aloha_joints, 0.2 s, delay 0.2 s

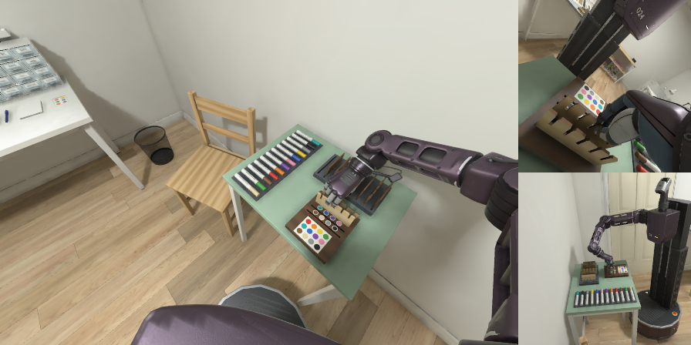R joints 89 33 -117 73 142 -79 -123, 449 -116 75, -6 14 -99, -81 57 13, 0, tips 13 32 104, 21 43 105, 6 45 105, -9 36 47, -18 35 43. Torso joints 659. Base. Camera 123 19 573, 59 17 -79, 28 -96 0
[1.554, 0.578, -2.036, 1.282, 2.480, -1.374, -2.144, 0.00, 0.013, 0.032, 0.104, 0.021, 0.043, 0.105, 0.006, 0.045, 0.105, -0.009, 0.036, 0.047, -0.018, 0.035, 0.043, 0.659, 0.000, 0.000, 0.000]

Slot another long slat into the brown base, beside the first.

[1.539, 0.590, -2.044, 1.285, 2.486, -1.350, -2.180, 0.00, 0.015, 0.046, 0.099, 0.018, 0.035, 0.102, 0.005, 0.039, 0.102, -0.009, 0.036, 0.047, -0.018, 0.036, 0.043, 0.661, 0.000, 0.000, 0.000]
